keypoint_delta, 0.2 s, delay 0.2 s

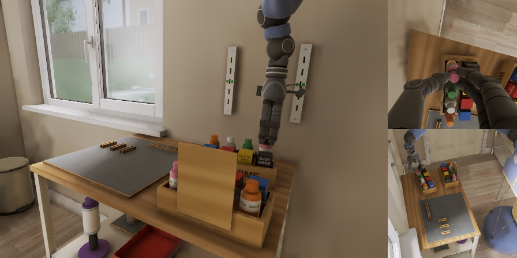R 234 173 640, -5 100 -6, -32 -7 -95, 11, tips 0 -16 177, 15 16 178, -15 17 179. Base. Camera 300, 1 24 97, 100 -4 0

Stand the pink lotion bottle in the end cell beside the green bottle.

R499512500498499490504500510t500510496i500493497m500491496 B500500500
